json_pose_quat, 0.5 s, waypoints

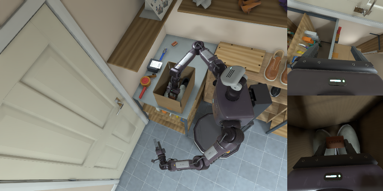R 444 -194 925, 19 32 -93, 86 -51 0, 59. L 606 178 817, 30 -95 -5, 13 -1 99, 110. Base. Camera 351 465 2394, 22 -42 -88, -97 -2 -23
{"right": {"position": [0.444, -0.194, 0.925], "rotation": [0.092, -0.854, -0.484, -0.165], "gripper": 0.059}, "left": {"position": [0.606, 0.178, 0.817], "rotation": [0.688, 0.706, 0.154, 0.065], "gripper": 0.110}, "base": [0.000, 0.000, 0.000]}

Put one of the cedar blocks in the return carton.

{"right": {"position": [0.444, -0.194, 0.915], "rotation": [0.097, -0.853, -0.483, -0.171], "gripper": 0.049}, "left": {"position": [0.607, 0.178, 0.818]}}
